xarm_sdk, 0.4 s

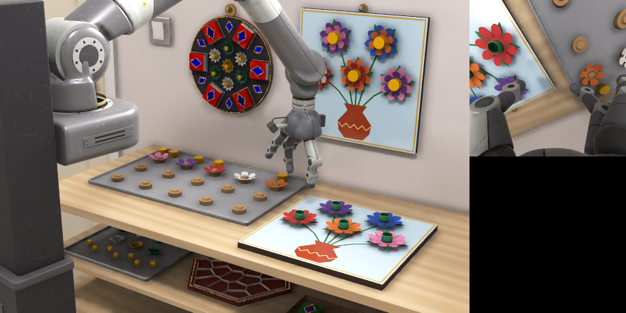R 690 -75 898, 1 2 -100, 38 92 2, 86, tips 0 -56 176, 30 124 157, 0 54 178, -30 124 157. Base. Camera -680 -1134 1527, 69 65 -32, 69 -72 1
arm.set_servo_cartesian([690.0, -75.5, 898.4, 178.7, 0.1, 157.6])
arm.set_gripper_position(481)
arm.move_thumb(0.0, -55.8, 175.8)
arm.move_index(30.3, 123.9, 157.2)
arm.move_middle(0.0, 53.7, 178.1)
arm.move_ring(-30.3, 124.4, 157.0)
base.move(0.0, 0.0, 0.0)

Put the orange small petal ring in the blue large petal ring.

arm.set_servo_cartesian([721.9, 5.0, 893.3, 178.3, 0.0, 171.9])
arm.set_gripper_position(487)
arm.move_thumb(0.0, -56.6, 175.8)
arm.move_index(30.3, 124.3, 156.9)
arm.move_middle(0.0, 54.1, 178.1)
arm.move_ring(-30.3, 124.3, 157.0)
